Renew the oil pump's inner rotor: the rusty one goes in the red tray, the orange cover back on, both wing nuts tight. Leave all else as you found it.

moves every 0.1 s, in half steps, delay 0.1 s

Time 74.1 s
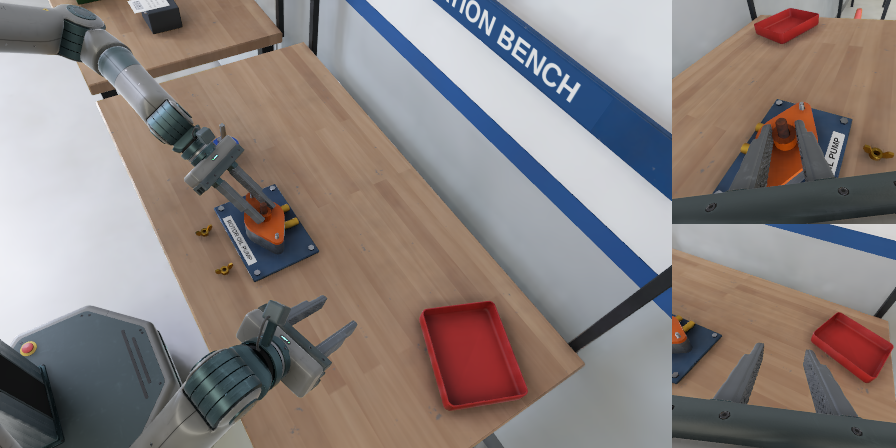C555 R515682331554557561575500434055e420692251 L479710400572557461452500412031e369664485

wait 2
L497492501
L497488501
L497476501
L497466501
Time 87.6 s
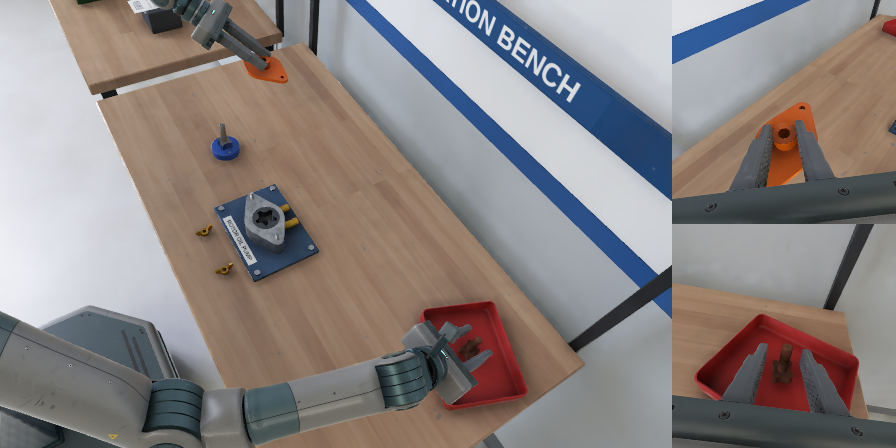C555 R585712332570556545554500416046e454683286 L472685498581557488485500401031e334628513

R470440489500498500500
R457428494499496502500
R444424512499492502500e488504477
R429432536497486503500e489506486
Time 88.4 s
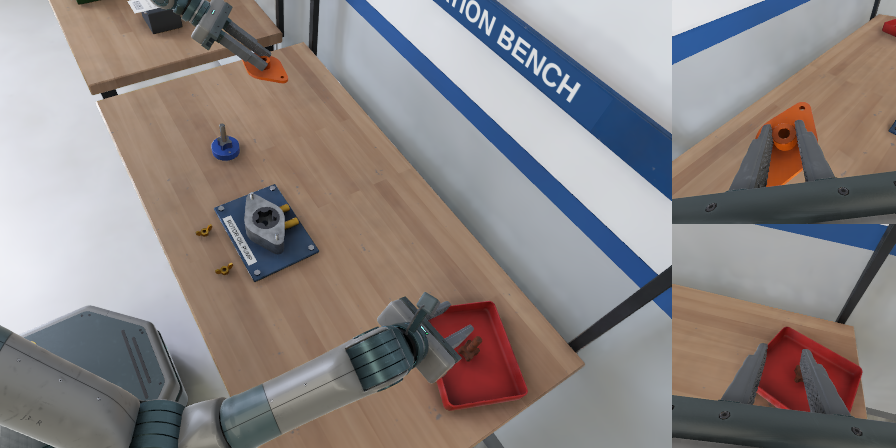C555 R569695338564558550562499422046e449685280 L472685498581557488485500401031e334628513

R389484610493466506500
R389488610493466506500e496510523
R389492610495464506500e497512530
R389496610496464505500
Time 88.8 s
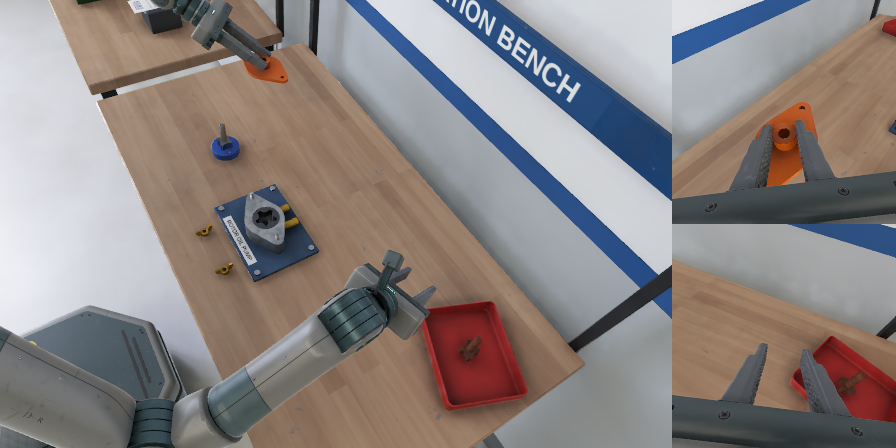C555 R550692357552563558576497435046e448687282 L472685498581557488485500401031e334628513

R389498610496464505500
R387498609496466505500
R388498607498466504500e498510543
R388498607498466504500e497512549
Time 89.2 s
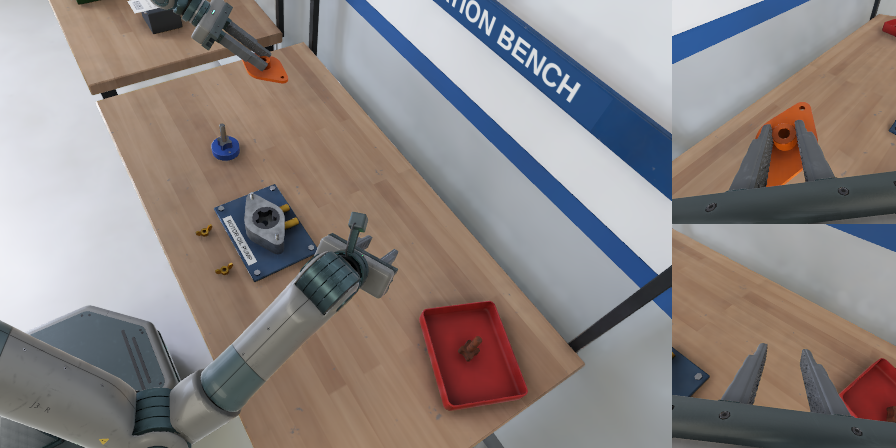C555 R533692375538566565587498451046e447689287 L472685498581557488485500401031e334628513

R388498605498466504500e498512552
R388498607499464502500e499510555
R388498605501466503500e498508556
R388498607501466503500e497508560 L499496497
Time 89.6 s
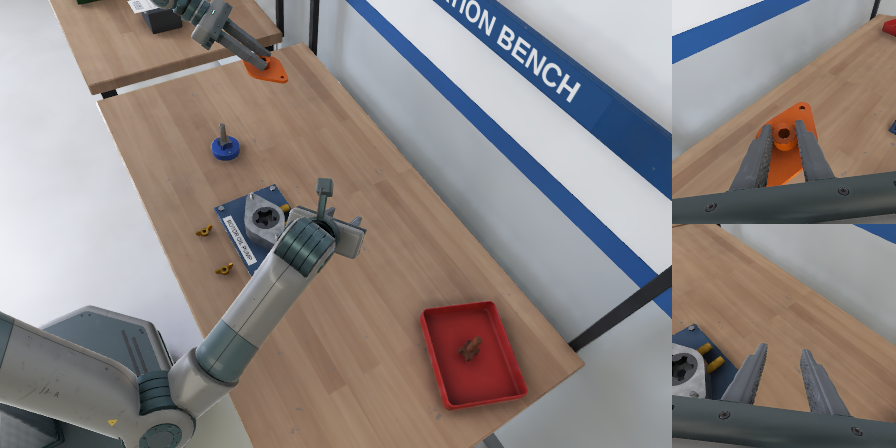C555 R518693390527567569594499465046e447691293 L472685498581557488485500401031e334628513

R388496605501466503500e497506565
R387496604503464503500e498506567
R387496604504464502500e494506570
R387498603504466502500e492506571
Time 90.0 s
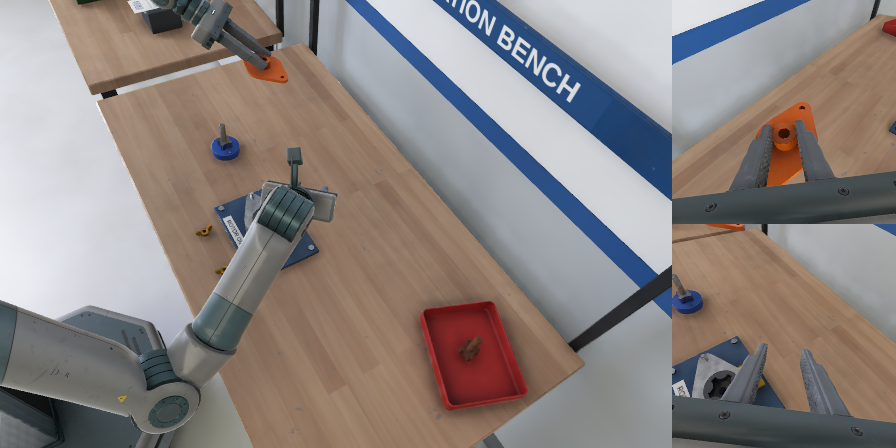C555 R500692408512567574599500484046e446692302 L472685498581557488485500401031e334628513

R389496603504466502500e490504575
R389496603505466502500e489502576
R389498603506466501500e487502577
R389502603508466501500e482502578
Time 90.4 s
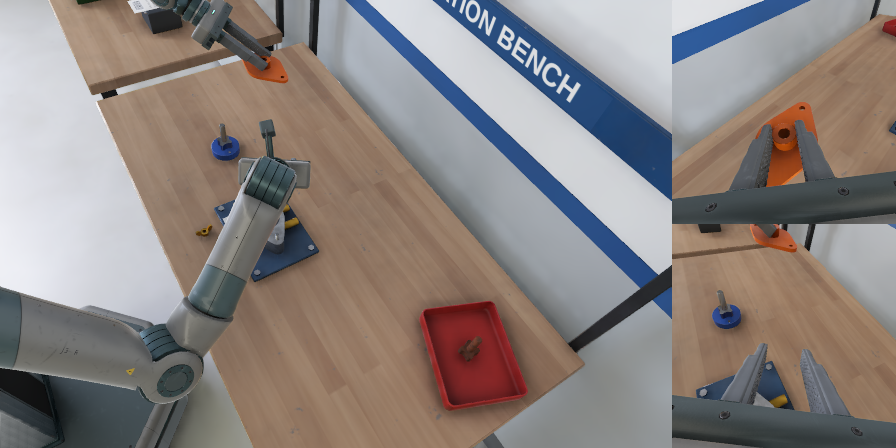C555 R483692425498565576600501502046e445693313 L472685498581557488485500401031e334628513

R388502601508466501500e480502579
R388504601508468501500e477500580
R393508596508468501500e473500578
R399512590508472501500
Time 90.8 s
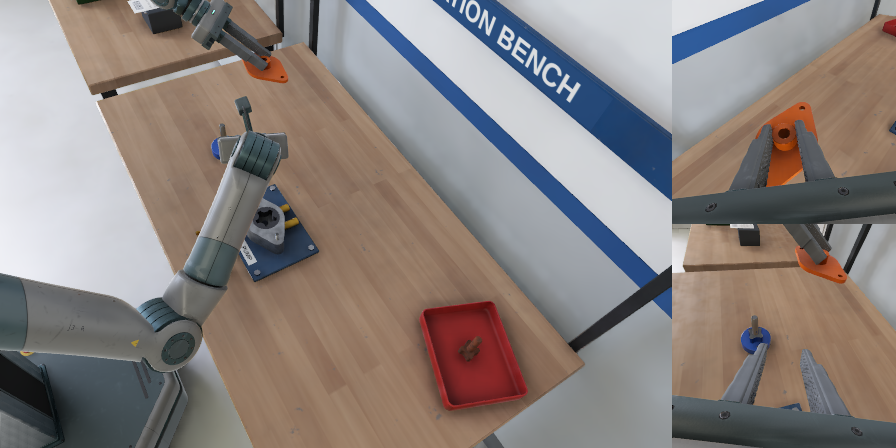C555 R466693442483562576598501521046e442694325 L472685498581557488485500401031e334628513

R415518576508476501500
R434522558506480501500
R457524537504486500500
R476522520
